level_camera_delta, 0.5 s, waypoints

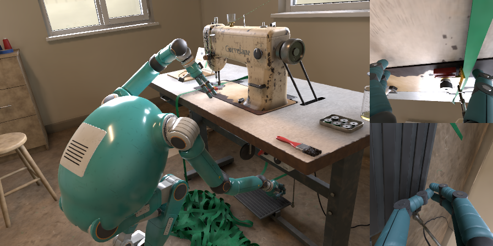R 435 1040 1279, 61 68 40, 46 -72 52, 0, tips 0 -4 144, 12 4 146, -12 6 146. L 63 378 1218, 46 89 5, -19 5 98, 126, tips 0 89 137, 12 -88 138, -12 -88 138. Base. Camera 1150, -4 40 92, 99 11 0

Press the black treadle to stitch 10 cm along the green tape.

Rt500502500i500498499m500499499 L502500497t500500501i500500500m500500500 B500500500
